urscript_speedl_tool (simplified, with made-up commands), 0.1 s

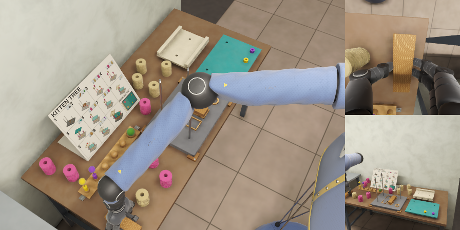R -218 1450 464, 0 100 0, -52 -1 -85, 42, tips 0 -32 176, 15 32 177, -15 32 178. Base. Camera 1501, -1 83 56, 100 1 0

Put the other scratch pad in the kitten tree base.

speedl(in_tool([0.005, -0.051, -0.222, 0.00, 0.00, 0.00]), a=5)
rq_move(209)
set_thumb([0.000, 0.000, 0.000])
set_index([0.000, 0.000, 0.000])
set_middle([0.000, 0.000, 0.000])
set_base([0.000, 0.000, 0.00])
